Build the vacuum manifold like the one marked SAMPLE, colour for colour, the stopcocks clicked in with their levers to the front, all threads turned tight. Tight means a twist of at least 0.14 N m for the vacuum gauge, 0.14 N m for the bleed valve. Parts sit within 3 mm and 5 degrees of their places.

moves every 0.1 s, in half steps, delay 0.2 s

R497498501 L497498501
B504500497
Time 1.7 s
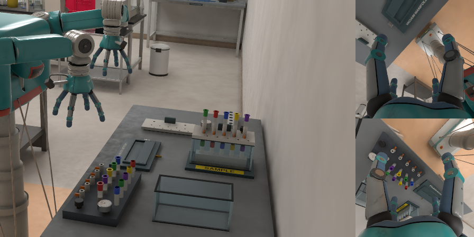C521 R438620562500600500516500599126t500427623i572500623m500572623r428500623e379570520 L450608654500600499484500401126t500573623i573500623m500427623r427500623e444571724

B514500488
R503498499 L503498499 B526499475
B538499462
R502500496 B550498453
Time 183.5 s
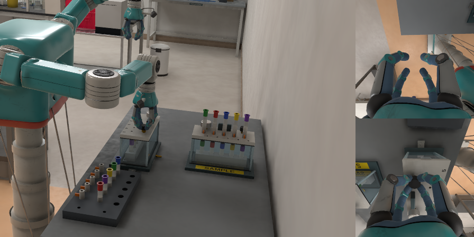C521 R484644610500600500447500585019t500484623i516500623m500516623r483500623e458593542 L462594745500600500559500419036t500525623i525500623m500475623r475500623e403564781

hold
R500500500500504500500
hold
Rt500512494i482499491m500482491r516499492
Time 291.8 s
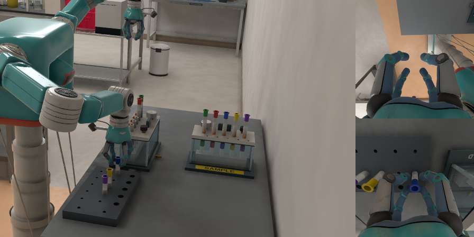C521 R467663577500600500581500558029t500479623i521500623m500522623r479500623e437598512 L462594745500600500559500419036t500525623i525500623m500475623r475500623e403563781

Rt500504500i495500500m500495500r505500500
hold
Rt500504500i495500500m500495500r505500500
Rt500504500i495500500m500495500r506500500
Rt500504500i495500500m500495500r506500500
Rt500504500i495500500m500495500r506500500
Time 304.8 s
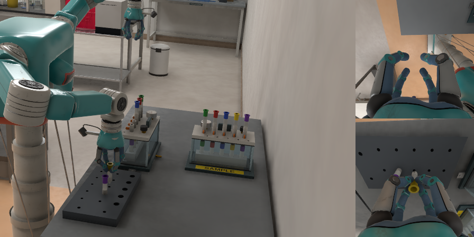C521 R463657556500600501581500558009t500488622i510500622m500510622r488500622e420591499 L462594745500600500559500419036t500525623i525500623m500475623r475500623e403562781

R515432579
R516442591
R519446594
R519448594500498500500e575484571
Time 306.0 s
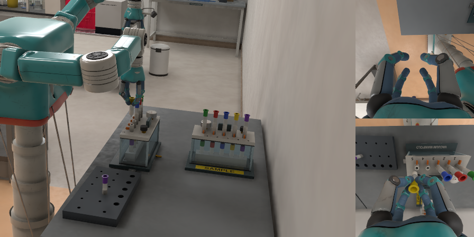C521 R473622611500600500580500560008t500488622i510500622m500510622r488500622e456580539 L462594745500600500559500419036t500525623i525500623m500475623r475500623e403562781

R503526517
R499516502
R498504499
hold
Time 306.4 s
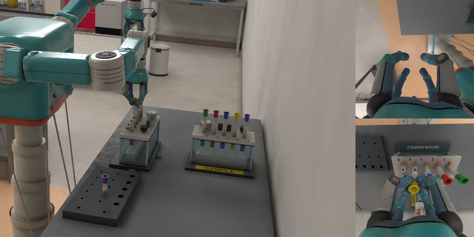C521 R475627619500600500580500560008t500488622i510500622m500510622r488500622e460582549 L462594745500600500559500419036t500525623i525500623m500475623r475500623e403562781

R498498499
Ri473499481m499473480r529499478
hold
hold
R497500501498500499500i473499481m499473480r529499478
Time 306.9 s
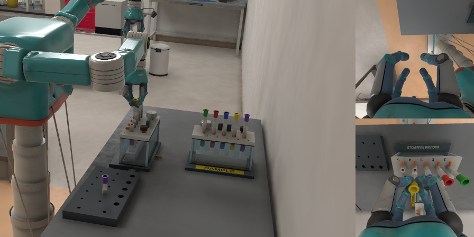C521 R475628619500600500580500560008t500488622i510500622m500510622r488500622e460582549 L462594745500600500559500419036t500525623i525500623m500475623r475500623e403562781

R497504501496500498500i473499481m499473480r529499478
R497508503496500498500i473499481m499473480r529499478
R497508501i473499481m499473480r529499478
R498508499i473499481m499473480r529499478
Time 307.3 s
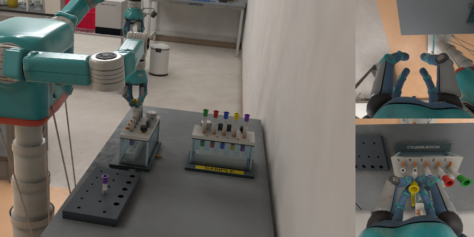C521 R475628619500600499580500560008t500488622i510500622m500510622r488500622e460582549 L462594745500600500559500419036t500525623i525500623m500475623r475500623e403562781

R498510499i473499481m499473480r529499478
R498510499i473499481m499473480r529499478
R497508501i473499481m499473480r529499478
R498510499i473499481m499473480r529499478
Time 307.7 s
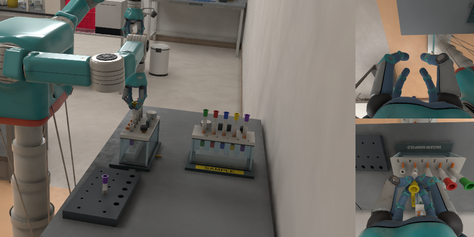C521 R475631619501600498580501560008t500488622i510500622m500510622r488500622e460583549 L462594745500600500559500419036t500525623i525500623m500475623r475500623e403562781

R498514499i473498481m498473480r529499478
R498518499i473498480m498473480r529499478
R498520499i473498480m498473480r529498478
R498520499i473498480m498473480r529498478
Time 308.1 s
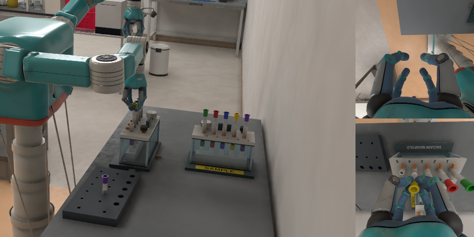C521 R475632620501600498580500560008t500489622i510500622m500510622r488500622e460584549 L462594745500600500559500419036t500525623i525500623m500475623r475500623e403562781

R499522497i474498481m498473481r529498479
R499526497t500519488i472500479m500472479
R499530497
R503498499500500500500
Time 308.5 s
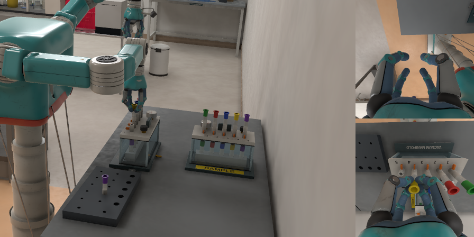C521 R475633620502600498580500560008t500489622i510500622m500510622r488500622e460585549 L462594745500600500559500419036t500525623i525500623m500475623r475500623e403562781

R499498497499500502500
hold
hold
hold
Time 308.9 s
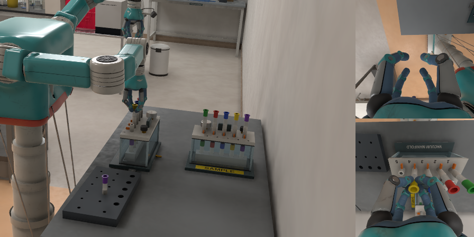C521 R475633620501600498580500560008t500488622i510500622m500510622r488500622e460585549 L462594745500600500559500419036t500525623i525500623m500475623r475500623e403562781

hold
hold
R496498498499500502500
R496494498
hold
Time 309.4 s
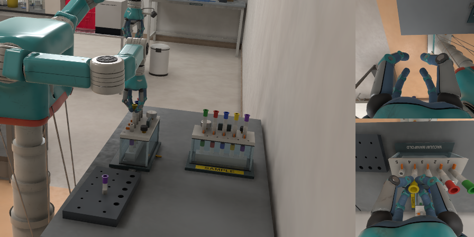C521 R475633620501600498580500560008t500488622i510500622m500510622r488500622e460585549 L462594745500600500559500419036t500525623i525500623m500475623r475500623e403562781

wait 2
Rt500511494i485500491m500485491r516500491
Rt500500499i499500500m500499500r501500500
Rt500499500i501500500m500501500r499500500
Rt500497500i502500500m500502500r498500500
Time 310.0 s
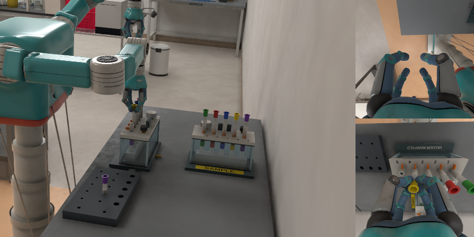C521 R475633619500600498580501560009t500488622i510500622m500510622r488500623e460584549 L462594745500600500559500419036t500525623i525500623m500475623r475500623e403562781

Rt500497500i503500499m500503499r497500499
Rt500493500i509500500m500508500r493500500
Ri509500500m500509500
Rm500507501
hold
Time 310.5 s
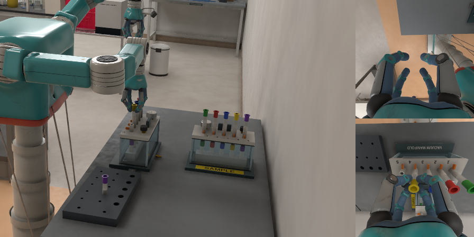C521 R475632619500600498580501560018t500483623i514500622m500514622r484500623e460584549 L462594745500600500559500419036t500525623i525500623m500475623r475500623e403562781

hold
R499488502
R499468502
R498446495498504499500
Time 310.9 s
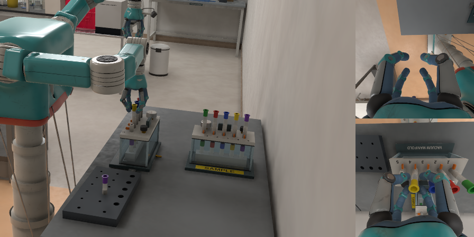C521 R475632619500600498580501560029t500479623i522500623m500521623r479500623e460584549 L462594745500600500559500419036t500525623i525500623m500475623r475500623e403562781

R496430485500512500500
R491442461500526500500
R484474429500542500500
R480510408500554500500
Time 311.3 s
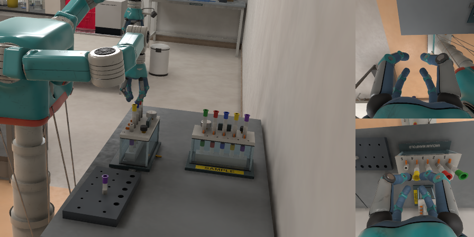C521 R474621617500600498584501555029t500479623i522500623m500521623r479500623e459579549 L462594745500600500559500419036t500525623i525500623m500475623r475500623e403562781

R481532401501558498500
R480542403500560500500
R479546405500560500500
R479546405500558500500
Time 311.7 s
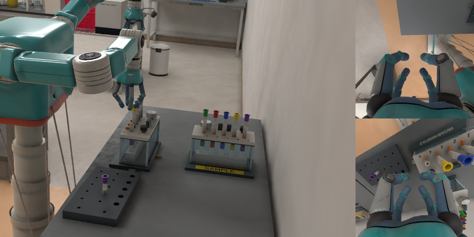C521 R471624598500600498598500518029t500479623i522500623m500521623r479500623e453579532 L462594745500600500559500419036t500525623i525500623m500475623r475500623e403562781

R479544405500558500500
R480544403500558500500
R480546403500558500500
R479546405501558498500
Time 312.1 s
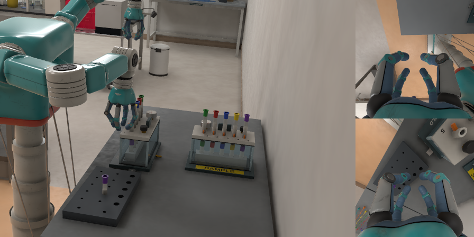C521 R467634578499600498597500474029t500479623i522500623m500521623r479500623e440583514 L462594745500600500559500419036t500525623i525500623m500475623r475500623e403562781

R479544405501558498500
R480544408500556500500e424492459
R482542417500552500500e432490467
R488538435500540500500e452490480
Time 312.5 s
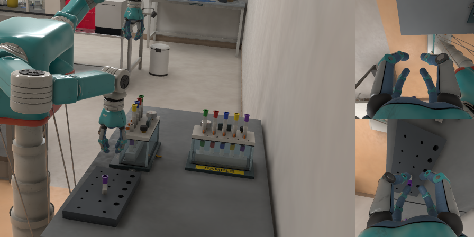C521 R463645557499600499577500436029t500479623i522500623m500521623r479500623e422584501 L462594745500600500559500419036t500525623i525500623m500475623r475500623e403562781

R492530459500524500500e474498490
R496518480
hold
R498502499498500499500
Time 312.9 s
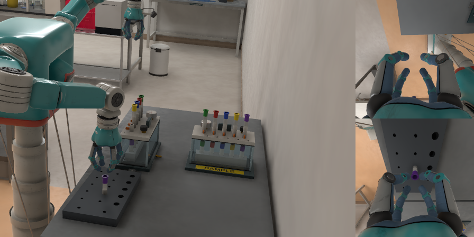C521 R461653545499600500558501419029t500479623i522500623m500521623r479500623e411582496 L462594745500600500559500419036t500525623i525500623m500475623r475500623e403562781

hold
hold
hold
R497510501
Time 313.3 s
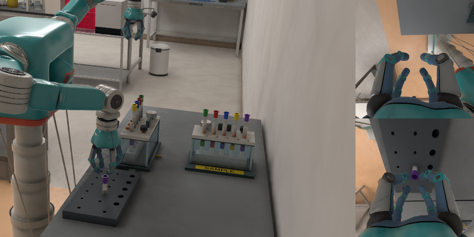C521 R461653545499600499558500419029t500479623i522500623m500521623r479500623e411583495 L462594745500600500559500419036t500525623i525500623m500475623r475500623e403562781

R499526502503500499500
R500536500
R500538500
R497532501
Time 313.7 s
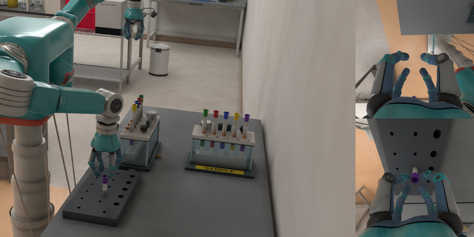C521 R461657545500600500558500419029t500479623i522500623m500521623r479500623e411584495 L462594745500600500559500419036t500525623i525500623m500475623r475500623e403562781

R497520501
R498508499
hold
hold
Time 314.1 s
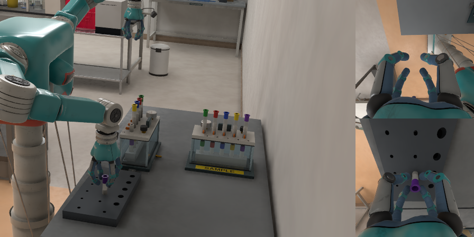C521 R461664545500600500558501419029t500479623i522500623m500521623r479500623e412588496 L462594745500600500559500419036t500525623i525500623m500475623r475500623e403562781

hold
Rt500504501i496500501m500495500r505500500
hold
Rt500504500i496500500m500495500r505500500
Rt500506500i494500500m500495500r506500500
Ri494500500m500495500r505500500
Rt500505500i494500500m500495500r506500500
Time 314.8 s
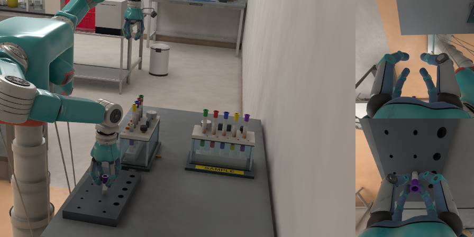C521 R461664545500600500558501419021t500482623i519500624m500517623r483500623e412588496 L462594745500600500559500419036t500525623i525500623m500475623r475500623e403562781

Rt500505500i494500500m500494500r506500500
Rt500501500i494500500m500499500r504500500
Rt500508495i487500493m500488493r512500493
Rt500516490i476500484m500476484r523500484
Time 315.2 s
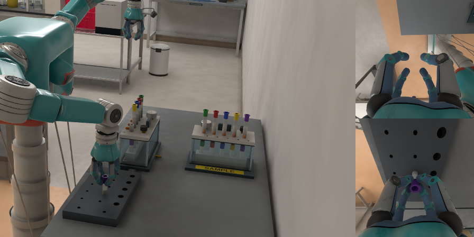C521 R461664545500600500558500419012t500488624i513500624m500513624r488500624e412588496 L462594745500600500559500419036t500525623i525500623m500475623r475500623e403562781

Rt500522485i469500475m500469476r531500475
hold
R499486502t500520486r529500477
R500466504
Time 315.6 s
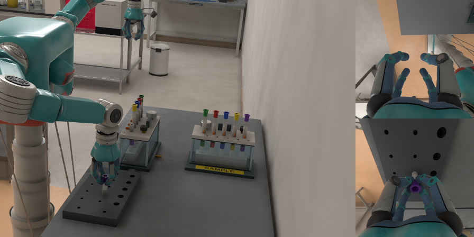C521 R461664545500600500558500419009t500489622i511500623m500511623r489500623e412588496 L462594745500600500559500419036t500525623i525500623m500475623r475500623e403562781

R503446519500490500500
R506432540500468500500
R513428563500448500500
R517434580500436500500
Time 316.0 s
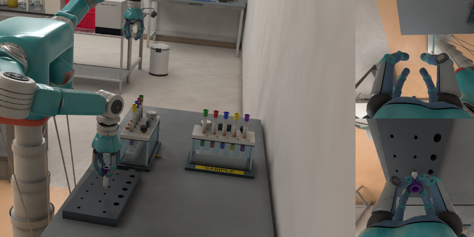C521 R461656548500600500563500422009t500490622i511500623m500512623r490500623e412585496 L462594745500600500559500419036t500525623i525500623m500475623r475500623e403562781

R518442591500432500500
R517446593500432500500
R518446591500432500500e576494556
R520446592500430500500e577488563
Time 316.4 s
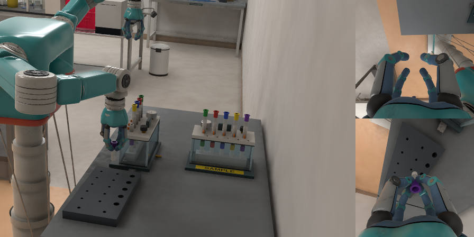C521 R465642565500600500591500459009t500490622i511500623m500512623r490500623e424585502 L462594745500600500559500419036t500525623i525500623m500475623r475500623e403562781

R519446594500430500500e573484568
R517446593502432501500
R517448593500432500500
R517446593501432498500
